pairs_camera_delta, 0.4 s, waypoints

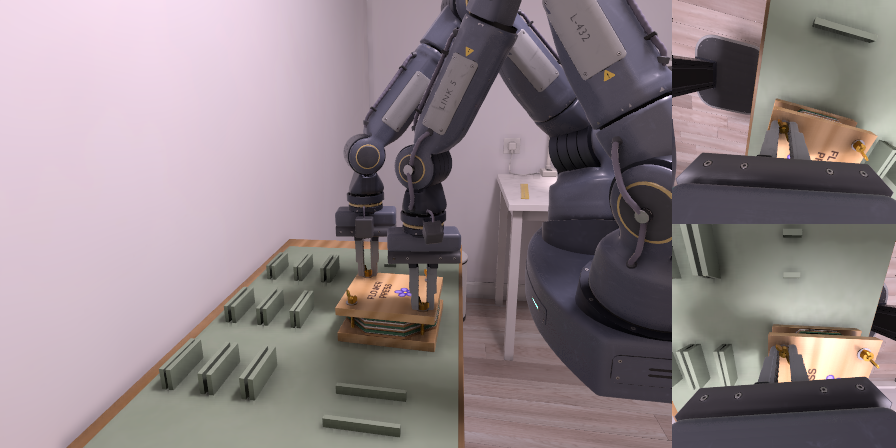R 62 87 917, 5 96 28, 99 0 -16, 14. L 142 126 772, 4 96 28, -99 1 11, 13. Base. Camera 1252, -5 -96 -28

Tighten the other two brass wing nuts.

R: position x=-1 y=+0 z=-1 rotation rx=+1.1 ry=+21.2 rz=+6.3 grip=-13 | L: position x=+1 y=+0 z=+1 rotation rx=+0.9 ry=+18.1 rz=+4.9 grip=-13 | base forward=+0 left=+0 turn_left=+0.0
